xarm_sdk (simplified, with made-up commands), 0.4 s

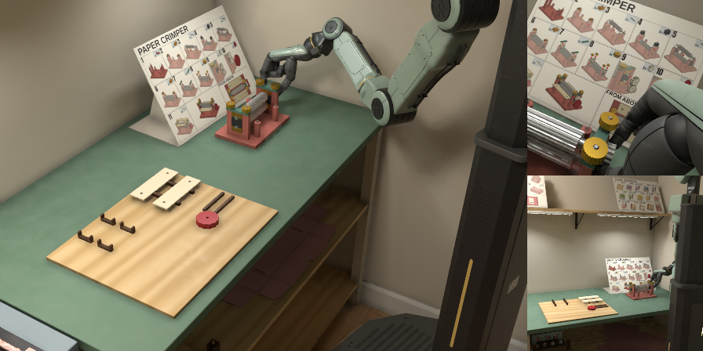R 707 -84 89, 9 37 -93, 95 26 19, 14, tips 19 33 148, 20 79 150, 9 54 76, -14 52 67. Base. Camera -651 1392 1099, 57 -61 -55, -72 -69 3
arm.set_servo_cartesian([707.1, -83.7, 89.4, 168.4, -18.9, 109.0])
arm.set_gripper_position(106)
arm.move_thumb(19.3, 33.2, 148.3)
arm.move_index(20.3, 78.7, 150.5)
arm.move_middle(8.5, 54.5, 75.6)
arm.move_ring(-13.8, 51.6, 67.0)
base.move(0.0, 0.0, 0.0)

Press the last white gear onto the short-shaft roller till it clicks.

arm.set_servo_cartesian([707.1, -83.6, 89.3, 168.4, -18.9, 109.0])
arm.set_gripper_position(181)
arm.move_thumb(19.4, 25.8, 148.3)
arm.move_index(19.3, 86.7, 149.7)
arm.move_middle(8.5, 54.0, 80.1)
arm.move_ring(-13.8, 49.1, 72.5)
